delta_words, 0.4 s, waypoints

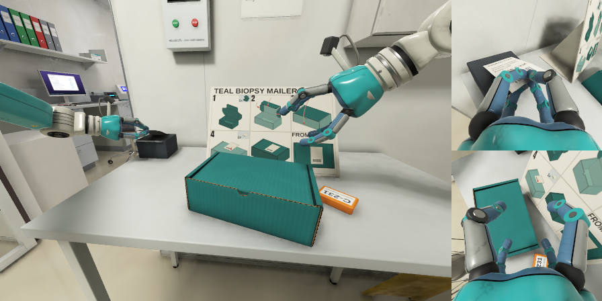R 157 62 330, -60 64 47, 80 53 29, 85, tips 0 -49 123, 49 0 123, 0 49 123, -49 0 123. L -291 131 557, 75 24 61, 48 -83 -26, 0, tips 0 7 122, 7 0 123, 0 -6 123, -7 0 123. Base. Head 6 21. Camera 1050, 0 35 94, 100 0 0

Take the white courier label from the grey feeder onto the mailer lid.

R right 0 open 1t500500500i500500500m500500500r500500500 L right 33 up 37 near 20 tipnear 9 cw 1 tipleft 1 close 1t500494497i489500494m500512493r511500494 B500500500
